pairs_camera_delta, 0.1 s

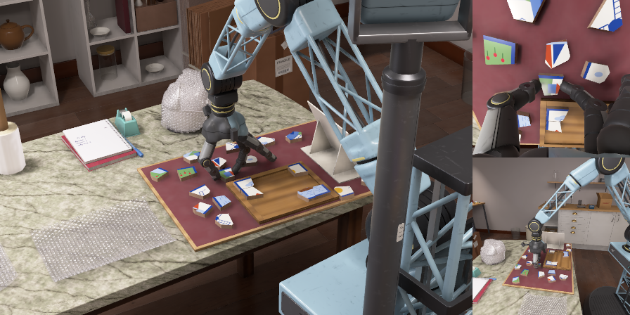R -27 31 1996, 3 84 54, 89 -27 37, 35, tips 0 -31 177, 30 125 157, 0 28 179, -30 125 157. Base. Camera 1878, -2 -85 -53

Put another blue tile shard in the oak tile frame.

position x=+1 y=+1 z=+1 rotation rx=+0.1 ry=+0.2 rz=-0.2 grip=-16 thumb thumb_x=+0 thumb_y=+4 thumb_z=-1 index index_x=+0 index_y=-7 index_z=+6 middle middle_x=+0 middle_y=-7 middle_z=-2 ring ring_x=+0 ring_y=-7 ring_z=+6 | base forward=+0 left=+0 turn_left=+0.0
